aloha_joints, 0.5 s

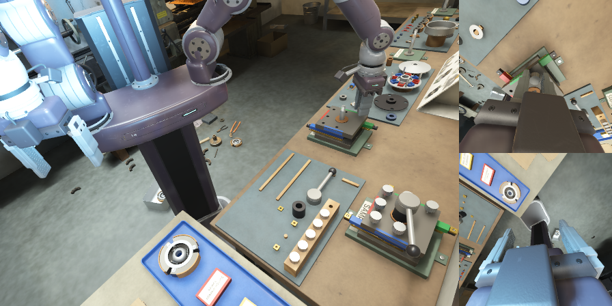R joints 4 -11 18 116 0 56 16, 330 -207 330, 0 0 -100, -34 -94 0, 94. L joints 55 44 21 78 0 38 8, 323 568 103, 0 0 -100, 89 -45 0, 27. Torso joints 793. Base. Camera 790 -48 613, -71 23 -67, 45 88 -16
[0.963, 0.760, 0.360, 1.359, -0.001, 0.668, 0.138, 0.28, 0.073, -0.190, 0.322, 2.030, 0.001, 0.980, 0.273, 1.00, 0.793, 0.000, 0.000, 0.000]

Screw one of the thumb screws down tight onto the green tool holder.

[0.963, 0.759, 0.366, 1.352, 0.002, 0.672, 1.331, 0.28, 0.072, -0.190, 0.321, 2.030, 0.001, 0.980, 0.274, 1.00, 0.793, 0.000, 0.000, 0.000]
